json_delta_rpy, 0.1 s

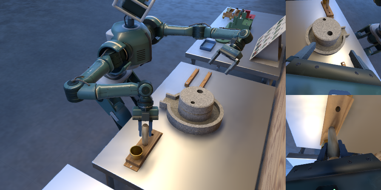R 376 -469 108, 17 -30 -94, 87 48 0, 31. L 547 40 234, -38 -64 -67, -86 52 0, 110. Base. Camera 712 -1120 887, -37 70 -61, 88 48 1

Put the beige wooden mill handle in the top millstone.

{"right": {"position": {"x": 0.0, "y": 0.0, "z": 6.5}, "grip": 0.00}}
